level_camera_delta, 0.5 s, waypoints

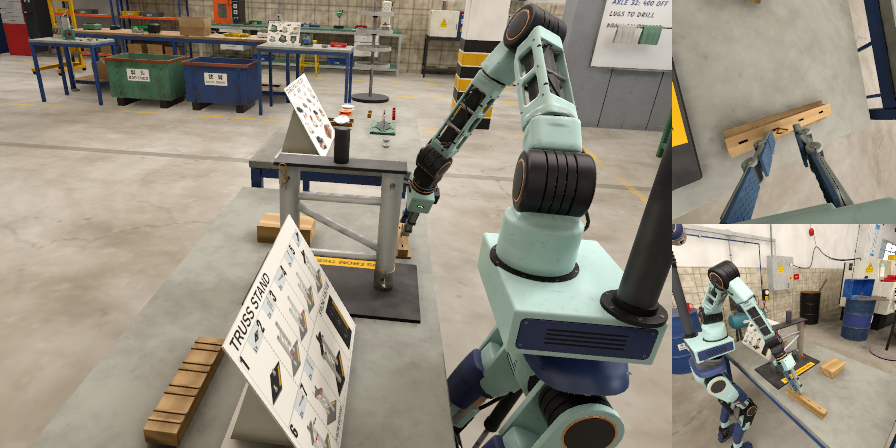R 227 595 1287, -10 86 50, 5 -50 86, 34. Base. Camera 671, 2 42 91, 100 -4 0

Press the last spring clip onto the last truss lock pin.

R500501501500499500466 B500500500
